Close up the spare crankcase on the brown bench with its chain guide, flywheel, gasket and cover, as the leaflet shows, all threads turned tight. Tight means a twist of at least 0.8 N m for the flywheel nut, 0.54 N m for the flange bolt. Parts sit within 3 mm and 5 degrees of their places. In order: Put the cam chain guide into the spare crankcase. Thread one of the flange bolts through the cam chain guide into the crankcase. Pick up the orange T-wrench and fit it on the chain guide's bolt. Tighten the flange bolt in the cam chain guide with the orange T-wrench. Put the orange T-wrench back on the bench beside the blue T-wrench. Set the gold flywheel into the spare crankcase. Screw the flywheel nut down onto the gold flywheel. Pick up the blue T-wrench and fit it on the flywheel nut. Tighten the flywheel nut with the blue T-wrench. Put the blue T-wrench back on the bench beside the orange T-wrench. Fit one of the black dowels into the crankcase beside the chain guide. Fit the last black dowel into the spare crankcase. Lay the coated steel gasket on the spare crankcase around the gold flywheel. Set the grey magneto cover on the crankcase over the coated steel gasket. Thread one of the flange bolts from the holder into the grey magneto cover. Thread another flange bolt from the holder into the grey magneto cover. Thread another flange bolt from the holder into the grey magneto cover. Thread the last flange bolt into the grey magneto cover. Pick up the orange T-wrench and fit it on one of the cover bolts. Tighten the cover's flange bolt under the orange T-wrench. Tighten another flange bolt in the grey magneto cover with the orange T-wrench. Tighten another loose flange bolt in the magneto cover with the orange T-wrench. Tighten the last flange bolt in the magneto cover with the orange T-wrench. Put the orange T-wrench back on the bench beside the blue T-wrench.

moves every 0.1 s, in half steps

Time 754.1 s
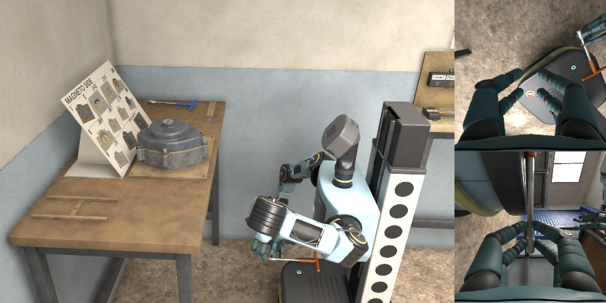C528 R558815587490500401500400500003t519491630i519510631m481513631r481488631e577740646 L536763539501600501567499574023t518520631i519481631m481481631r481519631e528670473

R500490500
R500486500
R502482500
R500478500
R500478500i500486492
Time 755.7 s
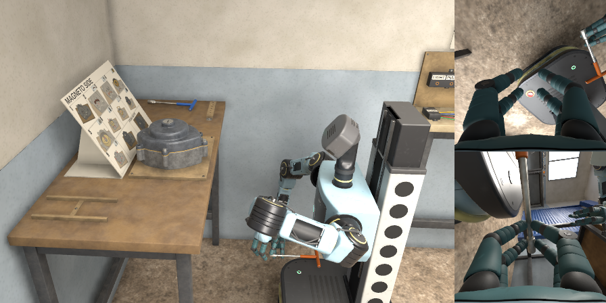C528 R558810588490498401488401503003t518489631i519508630m481514631r481489631e577736649 L536763539501600501567499574023t518520631i519481631m481481631r481519631e528670473

R500484498493498459500
R500484500493498459500
R500484500493498459500i500488494
R500482500491498459500
R500482500491498459500
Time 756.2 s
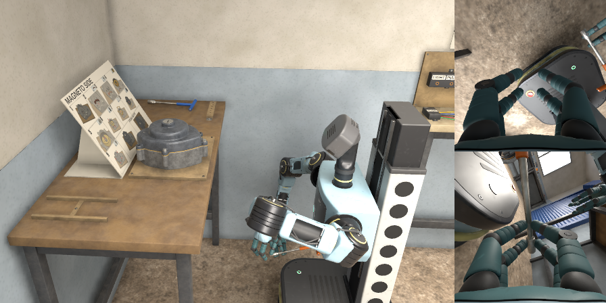C528 R558806588490496401459409508003t518489631i519508630m481514631r481489631e577734650 L536763539501600501567499574023t518520631i519481631m481481631r481519631e528670473

R502484500491498459500
R502484500493498459500e508494507
R500482498495498458500e515492511
R500482498495498458500
R500482500497498458500
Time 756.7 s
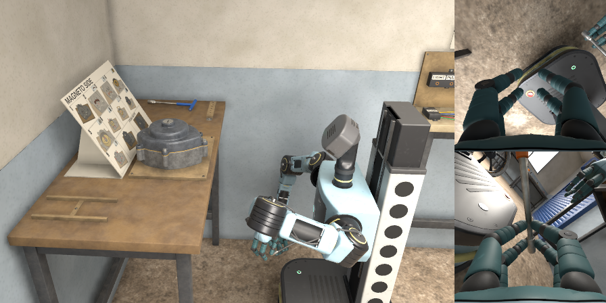C528 R558803587490494401434426511003t518489631i519508630m481514631r481489631e578732652 L536763539501600501567499574023t518520631i519481631m481481631r481519631e528670473

R502484500497498458500
R500482500497498458500
R500482500497498458500
R500482500499500459500e513484512
R500484500499498459500
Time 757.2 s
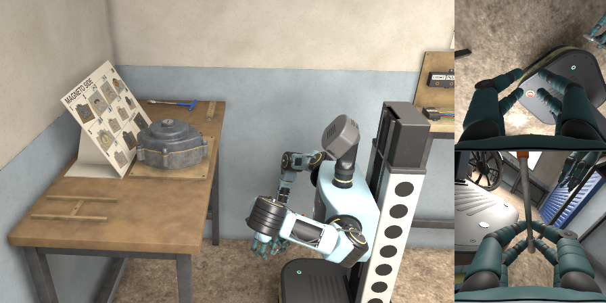C528 R558800588490495401414450511003t518489631i519508630m481514631r481489631e579728654 L536763539501600501567499574023t518520631i519481631m481481631r481519631e528670473

R502482498499498459500
R502482500497498458500i500489495
R502482500497498458500
R500482500497498460500
R500482498497498460500e512486510
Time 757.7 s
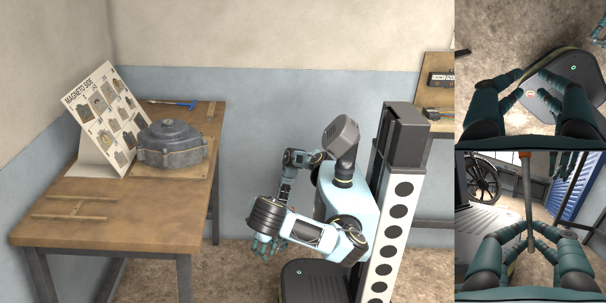C528 R558796588490497401403478511003t518490630i519509630m481514631r481489631e581725656 L536763539501600501567499574023t518520631i519481631m481481631r481519631e528670473

R500484500500498461500
R502486500499498467500
R500490500499500476500
Ri500487494m500480491r500518492
R500496500
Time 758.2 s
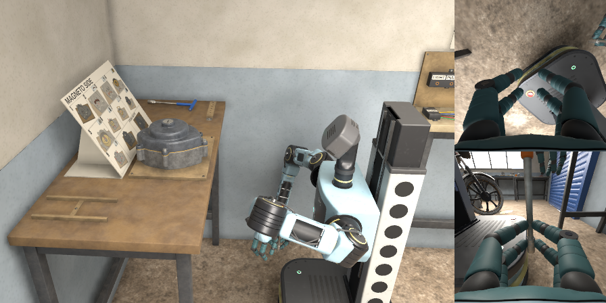C528 R558794588490498401401500510003t518490630i519510630m481513631r481489631e583722658 L536763539501600501567499574023t518520631i519481631m481481631r481519631e528670473

hold
hold
hold
L501472496500480500500t500502500i500497500m500497500r500503500
L500446492500460500500
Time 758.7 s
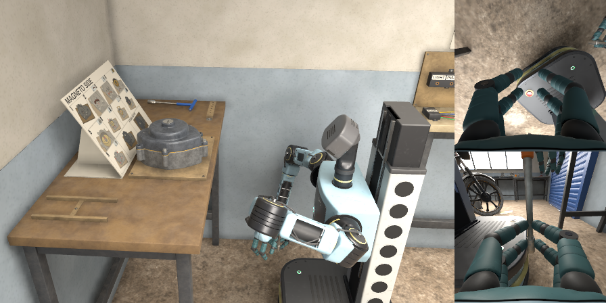C528 R558794588490498401401500510003t518490630i519510630m481513631r481489631e583722658 L536761539501600501563499578025t518521631i519480631m481480631r481520631e528669473

R497498495 L499426488500444500500
R494500491 L501422487500438500500
R486500481500502500500 L501426494500436500500
R478500472500506500500 L498434500500434500500e528458490
R472500467500508500500 L497452513500430500500
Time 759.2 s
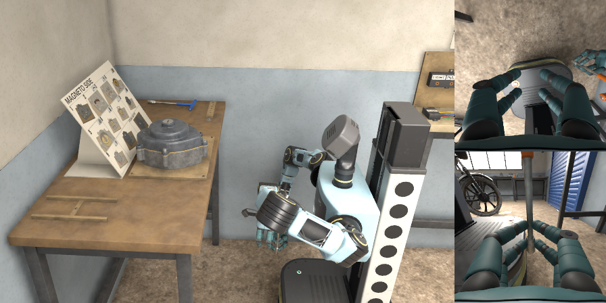C528 R555794584488498401401500512003t518490630i519510630m481513631r481489631e582723657 L536746538500600501521498598027t518522631i519478631m481478631r481522631e534661467

R470502466500510500500 L495470524498426500500
R470502464500510500500 L495484532498424500500
R470502464502510500500r500518491 L494488536500422500500
R470502464502508500500 L494490536500422500500
R470502464500508500500 L494490536500422500500e518480545
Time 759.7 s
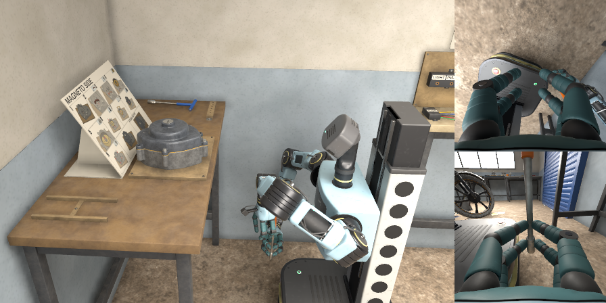C528 R548795577482499402402500518003t518490630i519510630m481513631r481489631e579726655 L535742545500600500465500594027t518522631i519478631m481478631r481522631e537655474

R470502464500510500500 L494490538500422500500e520480547
R470500464500510500500 L494488538500422500500e520480547
R470500466500510500500 L494488536500422500500e520482545
R470500466500510500500 L494488536500422500500
R470502464500510500500 L494490536500422500500
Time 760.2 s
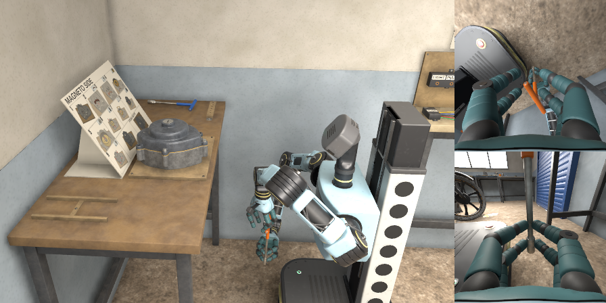C528 R542795569475498403403501525003t518490630i519510630m481513631r481489631e577729653 L533740553500600500420500559027t518522631i519478631m481478631r481522631e542651484

R470502464502510500500 L493490534500426500500
R470502464502508502500 L495498526500446500500
R470502466502508502500 L499506513
R470502464500508500500 L500514502
R470502466500510500500 L502516498
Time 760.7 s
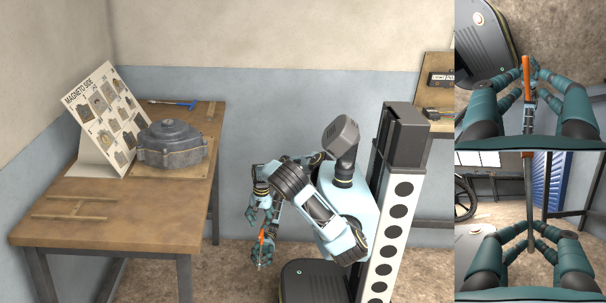C528 R535796562469498405405500531003t518490630i519510630m481513631r481489631e574733650 L532741557501600499406501533027t518522631i519478631m481478631r481522631e544650490

R477500470
R483500479
R491498488t500509496i499487494r499519490
R495498495
hold
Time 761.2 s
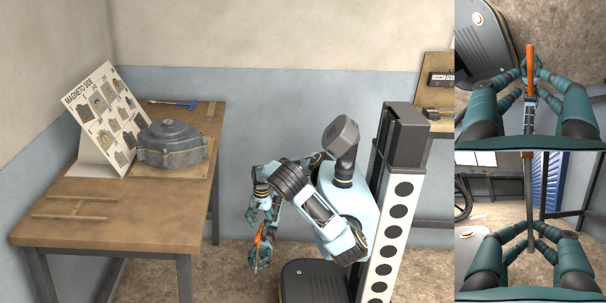C528 R532796558467498406406500533003t518490630i519510630m481513631r481489631e573735648 L532742557501600499406501533027t518522631i519478631m481478631r481522631e544651491

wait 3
L500500500
L498498500
hold
L500498500
hold
hold
L502518500500498502500t500498499i500503499m500503499r500497499
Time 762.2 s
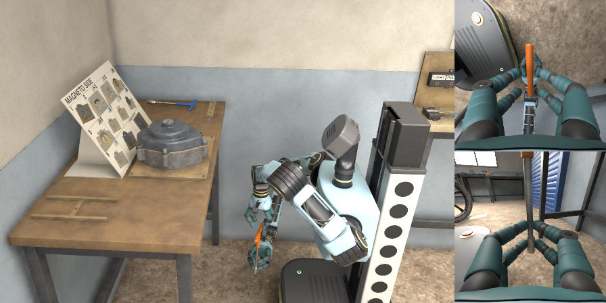C528 R532796558467498406406500533003t518490630i519510630m481513631r481489631e573735648 L532742557501600499406501533027t518522631i519478631m481478631r481522631e544651491

L502536502500496502500t500493498i500510497m500511497r500490497
L502548502500496500500t500498499i500504499m500504499r500496499
L502546502500496500500t500494498i500510497m500511497r500490497
L502538500t500502502i500496502m500496502r500503502
L502528500
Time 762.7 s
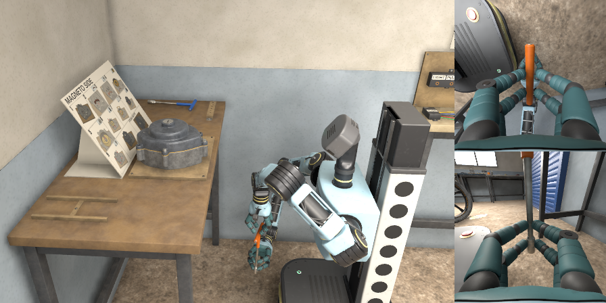C528 R532796558467498406406500533003t518490630i519510630m481513631r481489631e573735648 L532750558500600499405500531014t518516629i519486629m481487629r481514629e542654495

L502518498m500494502
Li500497501
hold
L502500500
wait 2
L502500498
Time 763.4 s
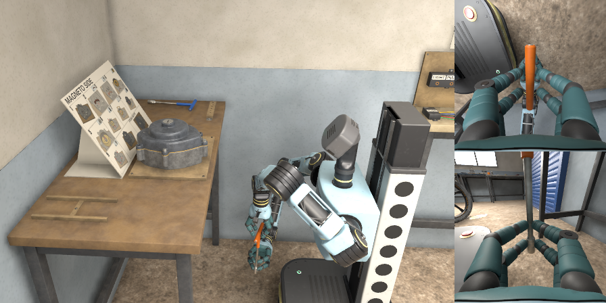C528 R532796558467498406406500533003t518490630i519510630m481513631r481489631e573735648 L532753558500600499405500531023t518519631i519481631m481481631r481519631e542654496

L502502498t500494500i500505500m500505500r500495500
hold
L502502500t500494500i500505500m500505500r500495500
L502500500t500494500i500505500m500505500r500495500
Lt500494500i500505500m500505500r500495500
